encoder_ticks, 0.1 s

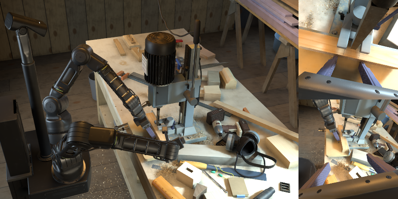R joints 77 16 57 96 22 69 50, 512 -287 271, 32 72 -61, 91 -6 41, 110. L joints -31 31 -10 118 -61 26 74, 543 52 77, 45 1 -89, 0 -100 -1, 65. Torso joints 581. Camera 18 -1395 1357, 27 78 -57, 95 -32 1
2926,2232,2693,3140,2295,2831,2615,110,1691,2400,1932,3388,1351,2344,2885,65,581

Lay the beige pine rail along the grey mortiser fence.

2924,2234,2692,3138,2293,2831,2617,110,1692,2403,1932,3382,1352,2343,2885,65,581
